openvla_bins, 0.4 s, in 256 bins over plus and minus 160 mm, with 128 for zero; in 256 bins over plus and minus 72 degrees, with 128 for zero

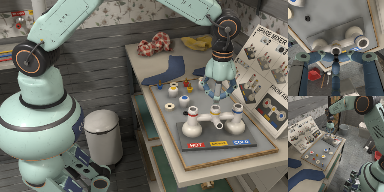R 240 11 856, 5 84 55, 68 38 -63, 13, tips 0 -14 133, 13 7 132, -13 7 132. Base. Camera 645, -6 -84 -54

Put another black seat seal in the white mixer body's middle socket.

129 133 130 128 128 128 0 128 128 128 128 128 128 127 128 128 128 128 128
